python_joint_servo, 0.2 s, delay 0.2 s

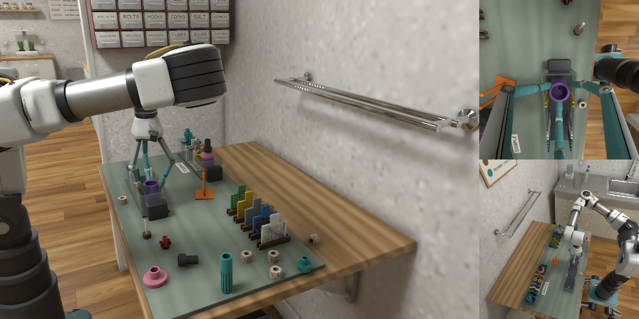R joints 111 30 -104 120 -81 78 117, 372 -22 875, -2 0 -100, -86 50 2, 37, tips 0 -25 198, 22 13 199, -22 13 199. Torso joints 269. Base. Camera 186 -972 1332, 41 83 -38, 90 -44 0
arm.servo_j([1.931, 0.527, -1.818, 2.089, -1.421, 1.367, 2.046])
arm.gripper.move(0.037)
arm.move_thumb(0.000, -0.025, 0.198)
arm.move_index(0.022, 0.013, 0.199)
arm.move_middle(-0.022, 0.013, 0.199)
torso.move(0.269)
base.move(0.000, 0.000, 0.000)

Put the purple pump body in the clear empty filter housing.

arm.servo_j([1.919, 0.526, -1.826, 2.091, -1.438, 1.358, 2.051])
arm.gripper.move(0.023)
arm.move_thumb(0.000, -0.009, 0.194)
arm.move_index(-0.004, -0.001, 0.190)
arm.move_middle(0.003, -0.001, 0.190)
